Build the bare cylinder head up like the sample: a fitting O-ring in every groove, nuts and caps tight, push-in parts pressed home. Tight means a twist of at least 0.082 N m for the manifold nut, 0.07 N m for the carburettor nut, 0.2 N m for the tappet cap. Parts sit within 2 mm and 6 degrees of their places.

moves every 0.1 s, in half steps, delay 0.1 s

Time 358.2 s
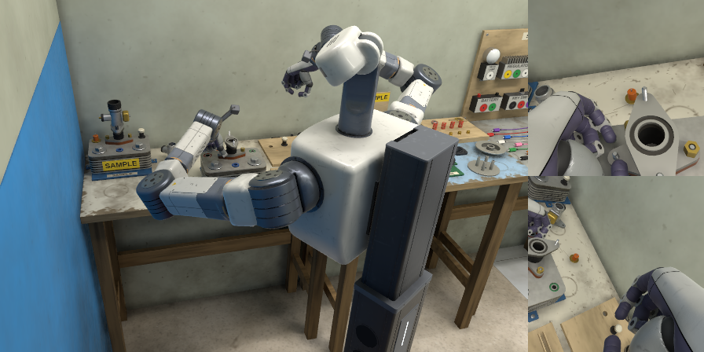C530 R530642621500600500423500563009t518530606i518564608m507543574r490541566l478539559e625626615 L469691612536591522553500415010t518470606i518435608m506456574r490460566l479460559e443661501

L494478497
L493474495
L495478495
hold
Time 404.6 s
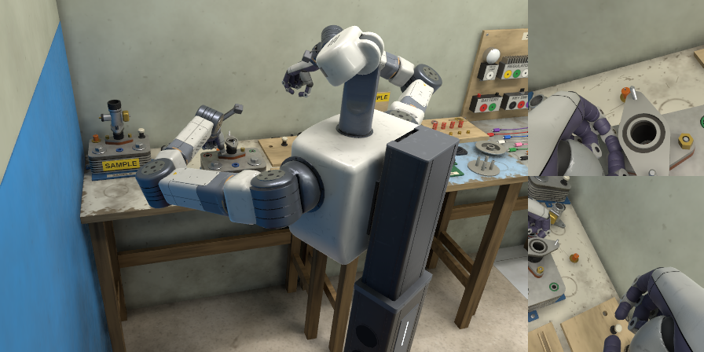C530 R530642621500600500423500563009t518530606i518564608m507543574r490541566l478539559e625626615 L470691613531594515545500411000t518461605i520451606m507457566r490460559l479460553e442654503

L494506499500500500500m500500503r500500502
Lt500496499m500500504r500500503l500501502
Ll501500502
L498500500
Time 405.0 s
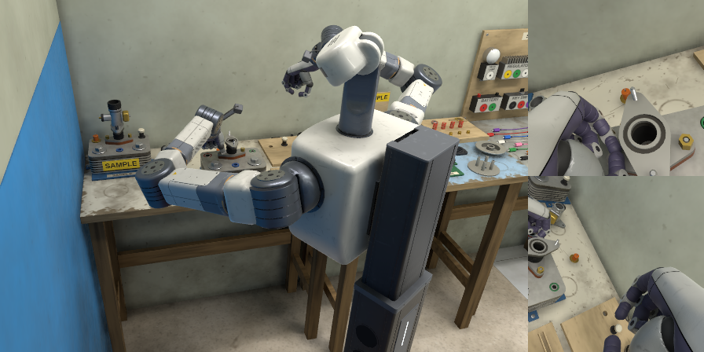C530 R530642621500600500423500563009t518530606i518564608m507543574r490541566l478539559e625626615 L470690613531594515545500411000t518462606i520451607m507456569r490459561l478460555e442654503

Li501503499m500500501r500500501
hold
hold
L500500500i500503498
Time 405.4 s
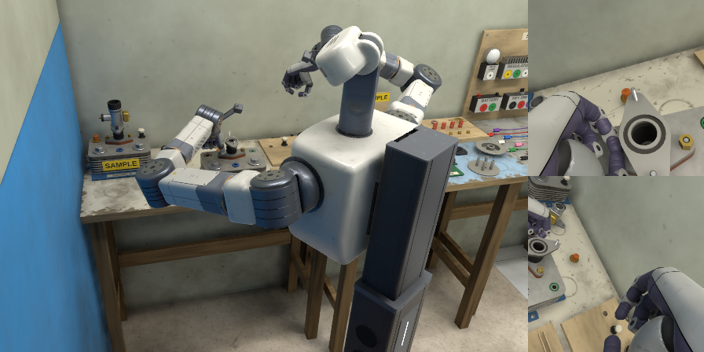C530 R530642621500600500423500563009t518530606i518564608m507543574r490541566l478539559e625626615 L470690612531594515545500411000t518461606i520451607m507456570r490459562l479460556e442654503

Lt500496498
hold
hold
Lt500497498i501502498
L498502500t500498498i500500498m500500501l500500501
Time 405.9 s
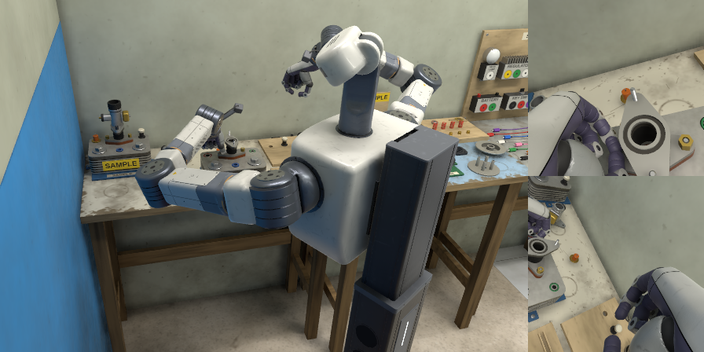C530 R530642621500600500423500563009t518530606i518564608m507543574r490541566l478539559e625626615 L470690613531594515545500411000t518461606i520451607m507456570r490459562l479460556e442654503

L496506499t500504500i500493500m500500502r500500502
L494508499t499510502i498486501m500500504r500501503l500501503
Lt499511501i498484502m500500502r500501503
Lt499509501m500500502r500500502l500501502
